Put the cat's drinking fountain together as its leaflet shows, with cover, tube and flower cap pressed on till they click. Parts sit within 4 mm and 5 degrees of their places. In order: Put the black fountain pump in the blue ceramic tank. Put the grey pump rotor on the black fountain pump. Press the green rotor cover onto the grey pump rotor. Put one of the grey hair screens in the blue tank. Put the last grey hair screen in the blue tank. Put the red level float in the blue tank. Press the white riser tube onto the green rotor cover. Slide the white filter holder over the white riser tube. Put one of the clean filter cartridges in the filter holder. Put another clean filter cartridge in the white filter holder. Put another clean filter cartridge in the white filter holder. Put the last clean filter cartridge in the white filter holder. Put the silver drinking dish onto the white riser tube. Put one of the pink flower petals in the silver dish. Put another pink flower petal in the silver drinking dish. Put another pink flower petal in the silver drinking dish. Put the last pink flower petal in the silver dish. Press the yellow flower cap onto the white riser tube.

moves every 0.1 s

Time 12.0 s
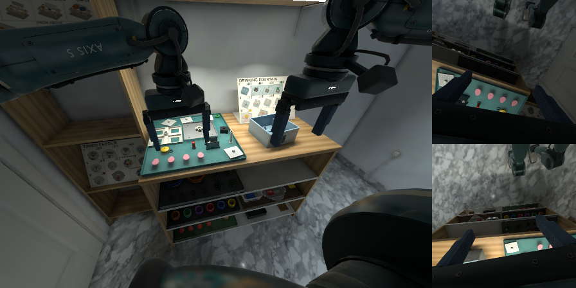C537 R543546316500600500406500465110e610502283 L478554322500600500406500465110e417511280 E479537

hold
B502500497
B505498491
B511496481
B517495471
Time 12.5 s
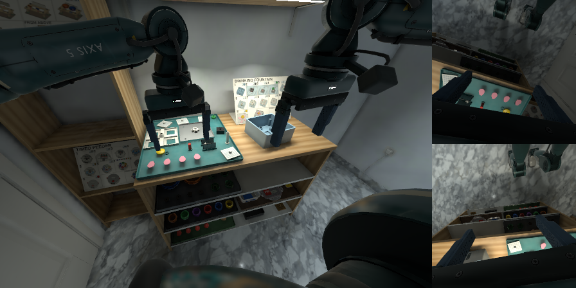C537 R543546316500600500406500465110e609502283 L478554322500600500406500465110e416512278 E479537

B523493461
B527491453
B531489445
B535488438
B539486432
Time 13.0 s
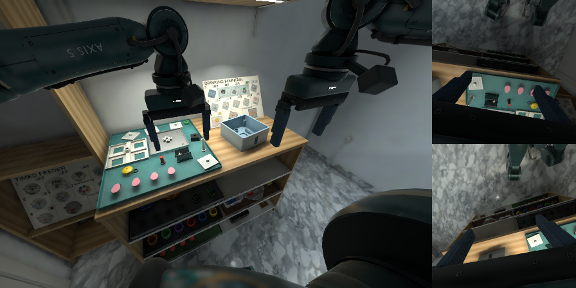C537 R543546316500600500406500465110e608502283 L478554322500600500406500465110e416511275 E479537

B542485427
B544484423
B545484420
B546483418
B547483418
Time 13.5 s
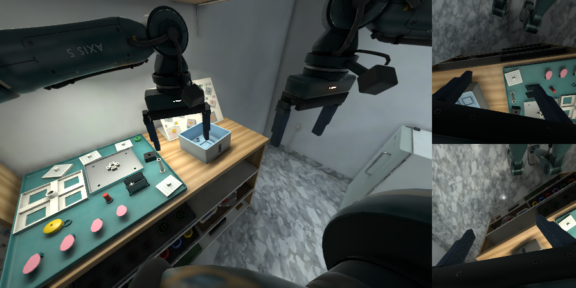C537 R543546316500600500406500465110e608502283 L478554322500600500406500465110e415511274 E479537

B547483418
B545483420
B543484423
B541485427
B539486432
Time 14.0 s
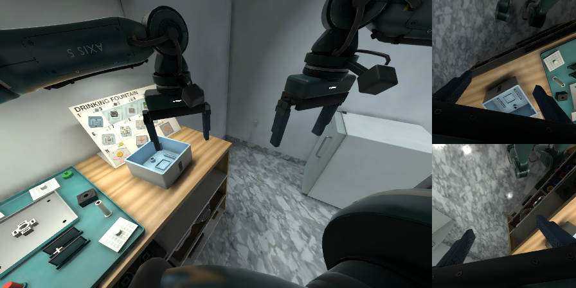C537 R543546316500600500406500465110e608502283 L478554322500600500406500465110e416511275 E479537

B535488439
B531490446
B526491454
B522493462
B517495471
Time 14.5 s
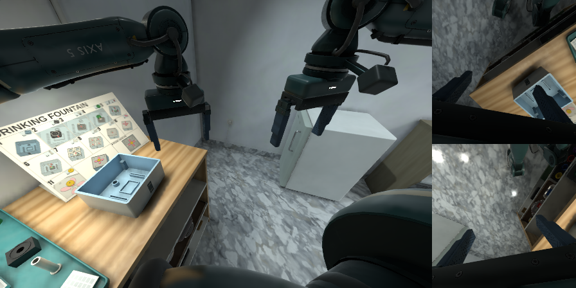C537 R543546316500600500406500465110e609502283 L478554322500600500406500465110e416511278 E479537

B511497481
B505498491
hold
hold
hold
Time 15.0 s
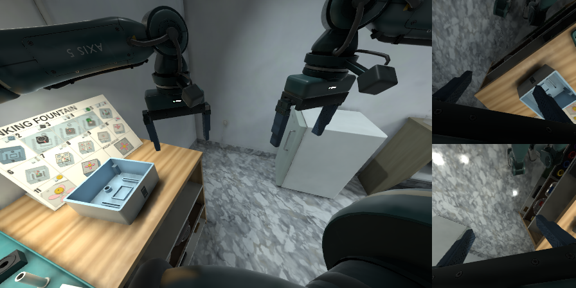C537 R543546316500600500406500465110e610502283 L478554322500600500406500465110e417511280 E479537

hold
hold
E503500
E520503
E549506
E583511
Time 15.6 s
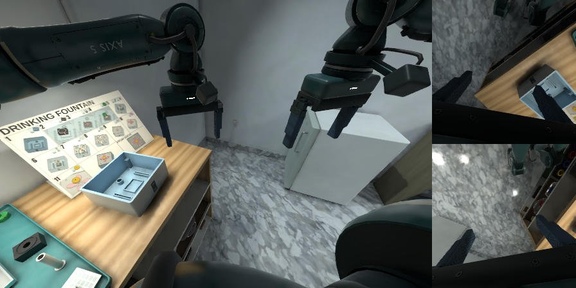C538 R553546311500600500403500476110e615501270 L489553324500600500403500476110e423511289 E486538

E614515
E635518
E645519
E643518
E627516
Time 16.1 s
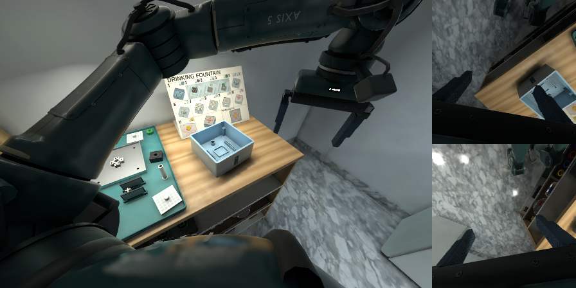C543 R594544256500600500411500545110e614499184 L554551308500600500411500545110e481509324 E527543

E601513
E565509
hold
hold
hold
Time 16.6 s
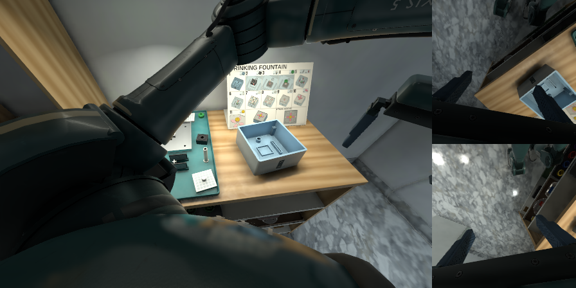C545 R597543227500600500427500569110e596499153 L574551289500600500428500569110e509508325 E543546

hold
hold
hold
L491504509500494500460
L480508519500486500460
L468512530500478500460
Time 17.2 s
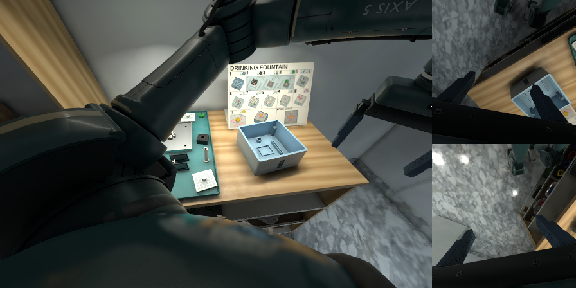C545 R597543227500600500428500569110e596499153 L569553294500600500419500559095e505509329 E543546

L460515538500473500461
L456517542500470500500
L454518542500469501500e445507527
L454518542500469501500e445507521
L455517542500469501500e444509517
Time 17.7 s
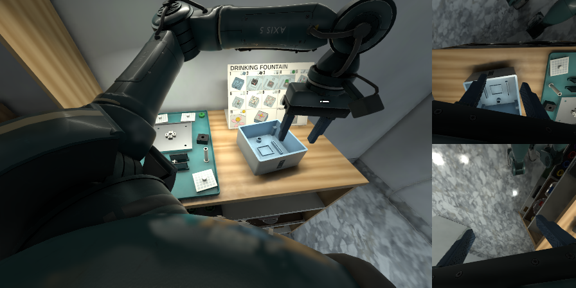C545 R597543227500600500428500569110e596499153 L545562316500600500400500507061e478513344 E543546

L455517543500469501500
L455517543500469500500
L455518542500469500500
L455518542500469501500
L455518542500469501500e451513495
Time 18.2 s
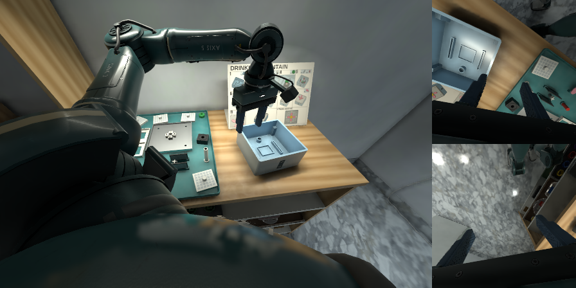C545 R597543227500600500428500569110e596499153 L521571339500600500413500451061e449521348 E543546

L455518542500469501500
L455517542500469500500
L455517543500469500500
L455517543500469501500
L455518542500470501500
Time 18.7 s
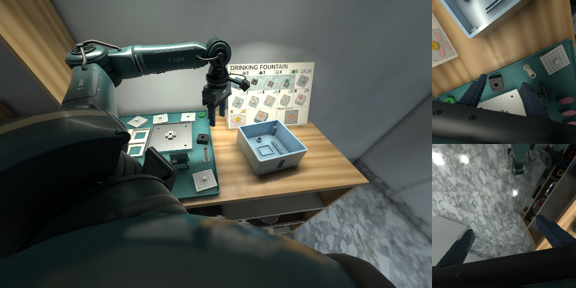C545 R597543227500600500428500569110e596499153 L497581362500600499454499411061e426529342 E543546

L457523540501471501500
L462527536501474500500
L474527524501482500500
L487524512500491500500
L496515504
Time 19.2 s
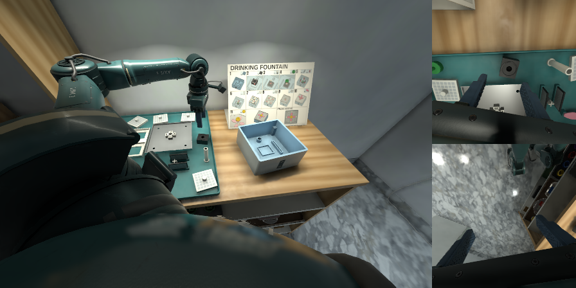C545 R597543227500600500428500569110e596499153 L483594375500600499486499401061e418535338 E543546

hold
L501500500501500500500
hold
hold
L500509498
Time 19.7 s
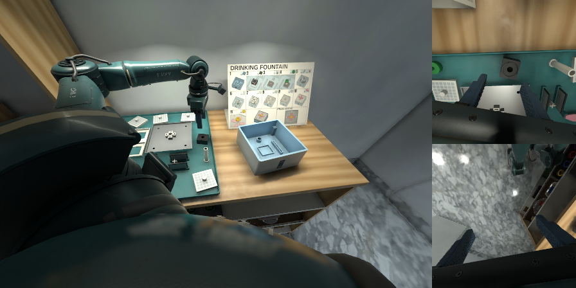C545 R597543227500600500428500569110e596499153 L483594375500600500486500401061e417535338 E543546

L500518495
L500524492500499501500
L501526492e501501500
L501528494e503501501
L501528497e503502502
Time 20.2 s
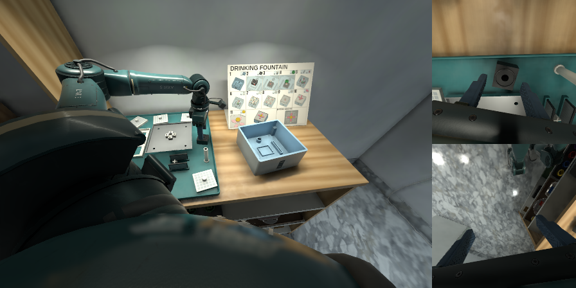C545 R597543227500600500428500569110e596499153 L483608372499600500487500401061e418536338 E543546

L500525498e504503502
L500519499
L500511500
hold
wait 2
L500499500500500500460
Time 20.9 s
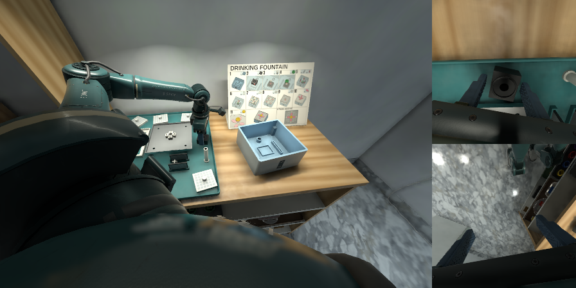C545 R597543227500600500428500569110e596499153 L483615372499600500487500401061e419537339 E543546

L500500500500500500460
L500500500500500500460
L500500500500500500460
L500500500500500500460
L500500500500500500490
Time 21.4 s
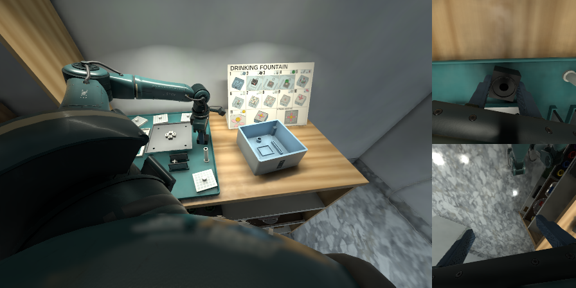C545 R597543227500600500428500569110e596499153 L483615372499600500487500401044e419537339 E543546

L500494500500500500490
L500483500500500500490
L506472499500499500500
L516464497500497500500
L528465493500496500500
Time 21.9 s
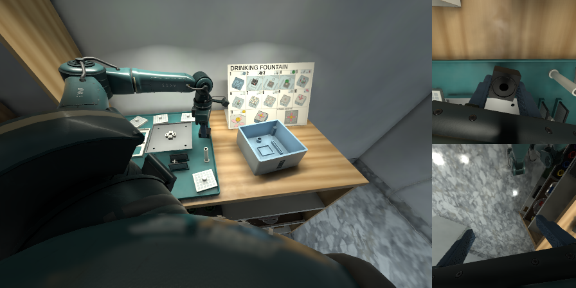C545 R597543227500600500428500569110e596499153 L488603371500600500490500401043e420536339 E543546

L538471491500494500500
L544477490500493500500
L546479489500493500500e537486515
L546481489500492500500
L547483489500492500500
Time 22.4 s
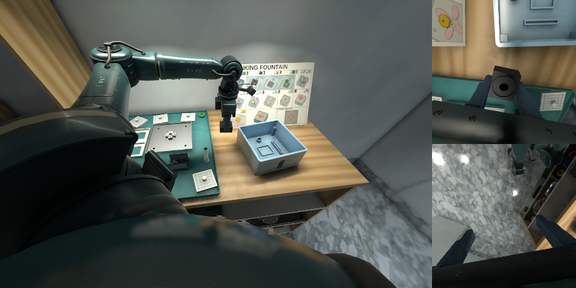C545 R597543227500600500428500569110e596499153 L511591365499600500503500400043e436530346 E543546

L548487489500492500500
L549490488500492500500
L549493488500492499500
L549493488500492499500
L548494488500492500500e546493498
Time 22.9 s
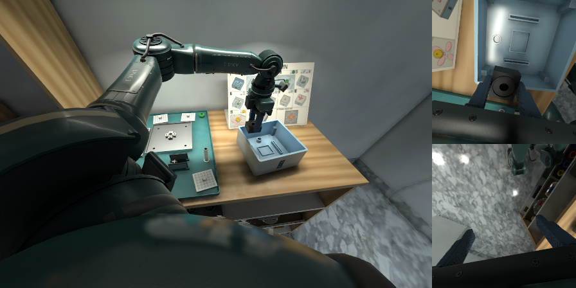C545 R597543227500600500428500569110e596499153 L537586358499600499518500402043e460526349 E543546

L548496488501492500500e547493495
L541501491501494499500
L528510494500496499500
L514511497
L505506498500499500500
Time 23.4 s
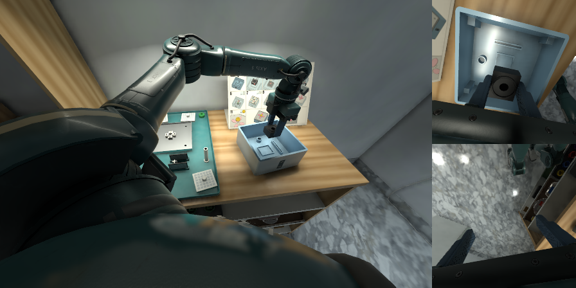C545 R597543227500600500428500569110e596499153 L553589355500600500526500403043e478526347 E543546

hold
hold
hold
hold
L500511501
L500524501
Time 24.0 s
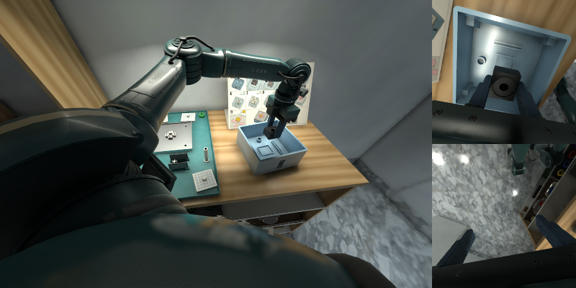C545 R597543227500600500428500569110e596499153 L553592355500600500526500404043e478527347 E543546

L500537502
L501542502
L500538501
L500528500
L500514500
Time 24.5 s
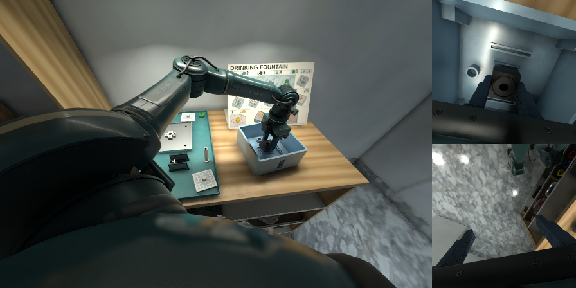C545 R597543227500600500428500569110e596499153 L553610355499600500526500404043e480536347 E543546

hold
hold
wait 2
L499501500500499500500
L499502500
L499504499
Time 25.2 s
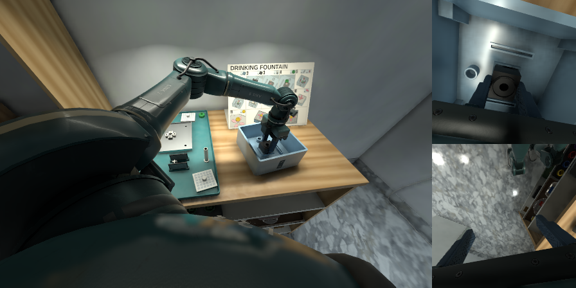C545 R597543227500600500428500569110e596499153 L553611355500600500527500404043e480537347 E543546

L500504500
L500505500
L501504500
L500504500
L500504500
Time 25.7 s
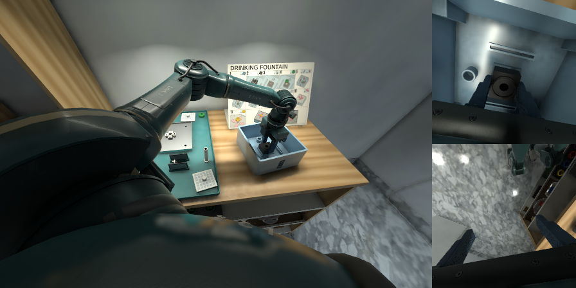C545 R597543227500600500428500569110e596499153 L553614355500600500527500404043e481538347 E543546

L500504500
hold
hold
L500501500500500500510
hold
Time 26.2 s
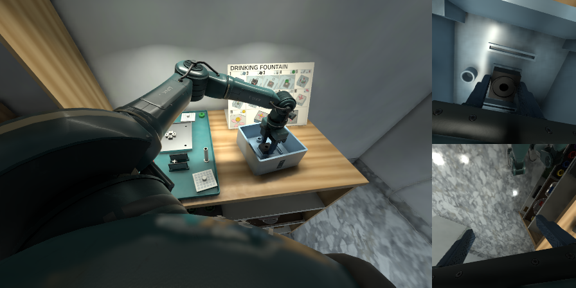C545 R597543227500600500428500569110e596499153 L553614355500600500527500404053e481539347 E543546

hold
hold
L500498500
L500487500
L498475500500499500500
L487464498500494500500
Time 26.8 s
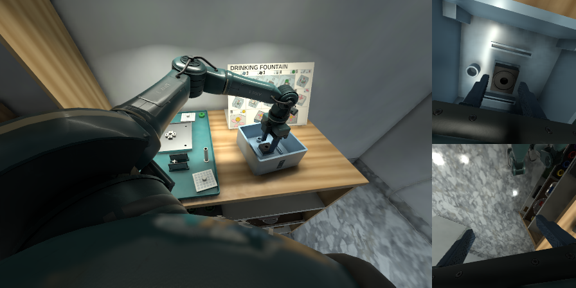C545 R597543227500600500428500569110e596499153 L552607355500600500529500404053e480536348 E543546

L473459495500488500500e469474505
L458464492500482500500
L448474489499478501500
L442486488499475501500
L440494488499474500500
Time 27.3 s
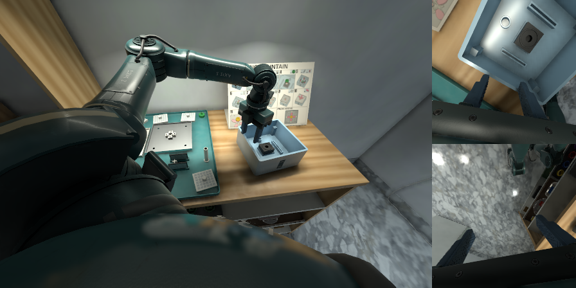C545 R597542227500600500428500569110e596499153 L527593350500600500561500421053e456527349 E543546

L439500487500474500500
L438503487500474501500
L438504487499473501500
L439504488499473501500
L439504488499474501500
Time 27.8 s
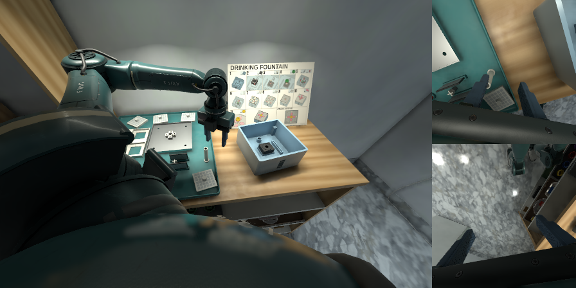C545 R597542227500600500428500569110e596499153 L495594344501600500591499458053e423532341 E543546

L438504487500474501500
L438504487500473501500
L439507488500474501500
L442513488499475501500e456525441
L448518489499478501500
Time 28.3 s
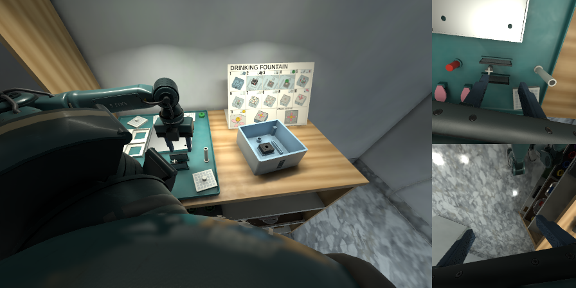C545 R597543227500600500428500569110e596499153 L464598338501600499600499504053e395544314 E543546

L467522493500486500500
L485523497500493501500
L496515499
hold
hold
hold
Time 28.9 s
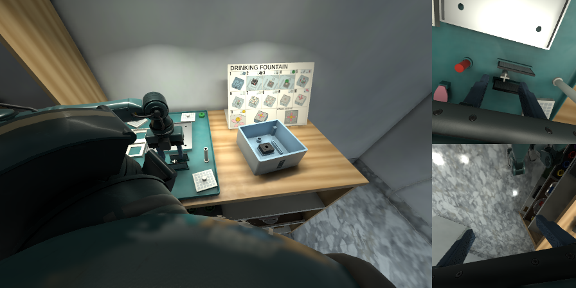C545 R597543227500600500428500569110e596499153 L457606336500600499599500514053e389547304 E543546

L501507501500500500481
L501513502501499500500
L501515501
L500513500
L500508500
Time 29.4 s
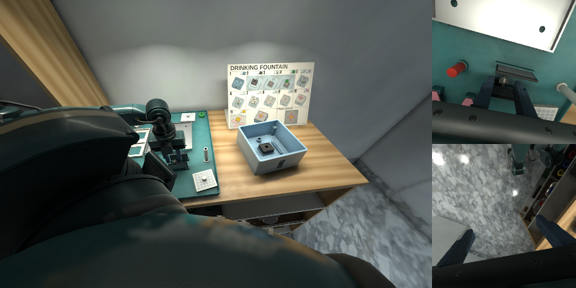C545 R597543227500600500428500569110e596499153 L458611337500600500599500515034e390546305 E543546

hold
hold
hold
L500500500500500500466
hold
hold
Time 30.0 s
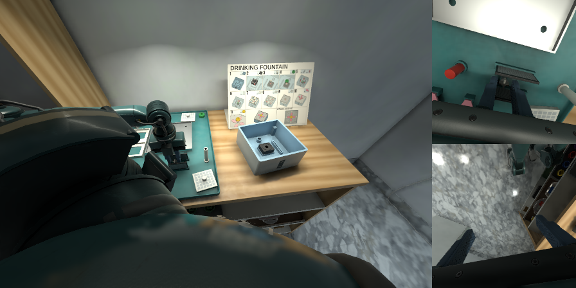C545 R597543227500600500428500569110e596499153 L458612337500600500599500515020e390545305 E543546

hold
hold
hold
L500493500e500504498
L500480500e499505496
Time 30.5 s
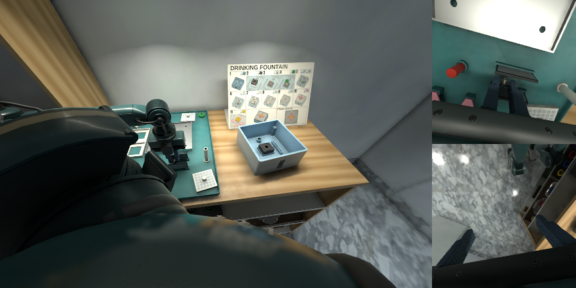C545 R597543227500600500428500569110e596499153 L458610337500600500599500515017e390546305 E543546

L503466501e501505500
L508457502500501500500
L521461504500503500500
L539474507499505500500
L552486511499507501500
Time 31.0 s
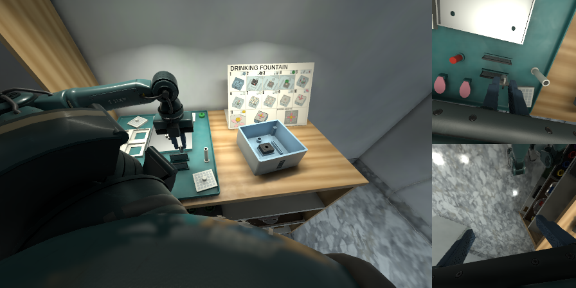C545 R597543227500600500428500569110e596499153 L470593339500600500600500509017e395544315 E543546

L556492512500507500500
L555494511500507499500
L555494510500507499500
L556495511501507500500
L556496511501506500500e554480529
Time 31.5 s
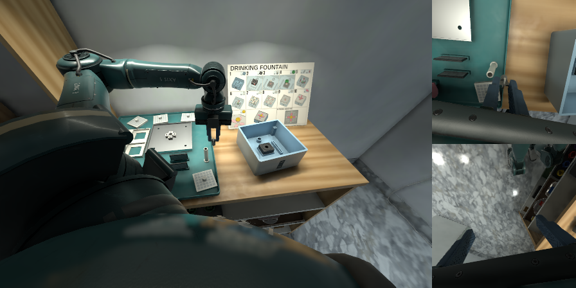C545 R597543227500600500428500569110e596499153 L499590345499600500600501496017e421532340 E543546

L555496511500506499500e553481522
L555496512500507499500
L555497512500507499500
L556498511501507499500
L555501511501507499500
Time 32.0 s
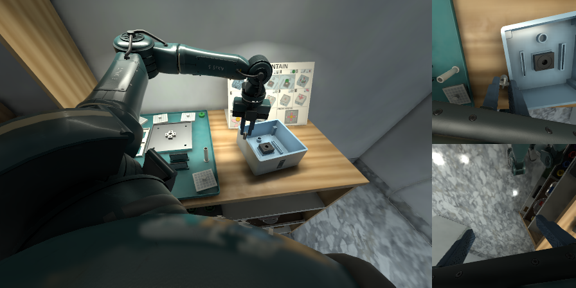C545 R597542227500600500428500569110e596498153 L529588350500600500599500484017e451525349 E543546

L554508512501507499500
L551517512500506499500
L547525510500506500500
L536529508501505500500
L519530505
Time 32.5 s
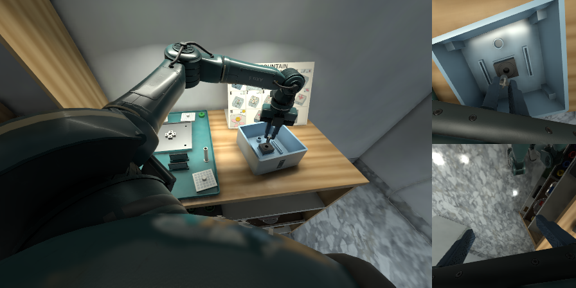C545 R597542227500600500428500569110e596498153 L552598355499600500597501474017e477530348 E543546

L505523503
L500512502
hold
hold
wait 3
L499500501
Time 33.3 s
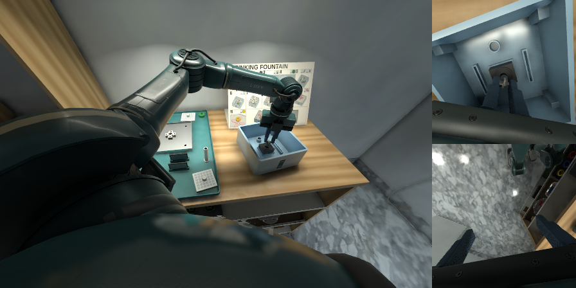C545 R597542227500600500428500569110e596498153 L553603355500600501597500474017e479533348 E543546

hold
L499500500
hold
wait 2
L500501500
L500503500
